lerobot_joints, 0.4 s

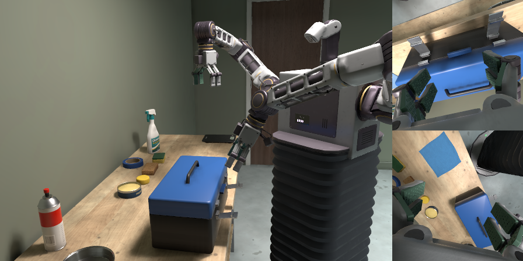R joints 31 122 0 123 -47 101 -151, 327 -391 457, 0 0 -100, 0 100 0, 112. L joints 125 27 -118 122 -91 46 -129, 467 -54 233, 32 -33 -89, 71 70 -1, 94. Torso joints 441. Camera 1155 731 624, -54 -80 -26, -82 57 -3
{"right_j1.pos": 31.5, "right_j2.pos": 122.3, "right_j3.pos": 0.4, "right_j4.pos": 123.5, "right_j5.pos": -46.9, "right_j6.pos": 100.7, "right_j7.pos": -151.4, "right_grip.pos": 100, "left_j1.pos": 124.7, "left_j2.pos": 26.6, "left_j3.pos": -117.6, "left_j4.pos": 122.4, "left_j5.pos": -90.5, "left_j6.pos": 46.2, "left_j7.pos": -128.9, "left_grip.pos": 84, "t1.pos": 441.2}

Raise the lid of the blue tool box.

{"right_j1.pos": 31.5, "right_j2.pos": 122.3, "right_j3.pos": 0.4, "right_j4.pos": 123.5, "right_j5.pos": -47.0, "right_j6.pos": 100.7, "right_j7.pos": -151.4, "right_grip.pos": 100, "left_j1.pos": 123.8, "left_j2.pos": 26.7, "left_j3.pos": -118.7, "left_j4.pos": 123.0, "left_j5.pos": -94.1, "left_j6.pos": 44.4, "left_j7.pos": -128.3, "left_grip.pos": 81, "t1.pos": 441.3}
